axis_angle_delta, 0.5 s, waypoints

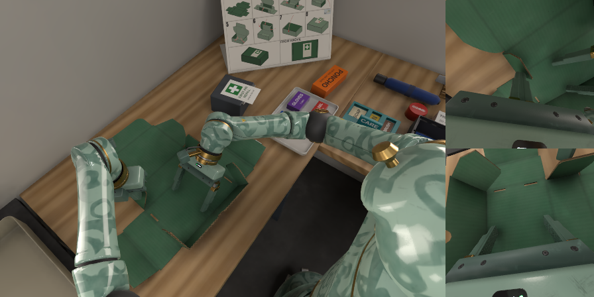R 545 3 18, 1 66 -75, 100 -1 0, 96. L 642 97 64, -1 -14 -99, -75 -65 10, 0. Base. Camera 261 198 724, 36 -44 -82, -80 -61 -2

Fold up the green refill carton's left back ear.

right position: 0.1 0.2 -1.2; rotation: -0.93 -0.29 0.24 0.9; gripper: 9.6
left position: -0.1 -2.7 -4.1; rotation: -1.00 0.08 0.00 19.3
base: 0.0 0.0 0.0
